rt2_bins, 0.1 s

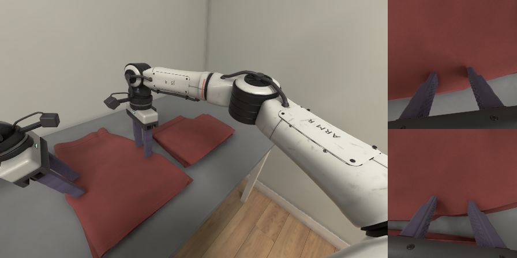R 559 21 815, -6 18 -98, 92 38 1, 61. L 478 214 815, 7 -18 -98, -92 -38 0, 59. Base. Head -20 37. Camera 152 -30 1182, 75 -27 -60, -34 -94 0

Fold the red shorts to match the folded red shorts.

0 129 128 126 128 128 128 134 128 128 126 128 128 128 138 128 128 128 128 128
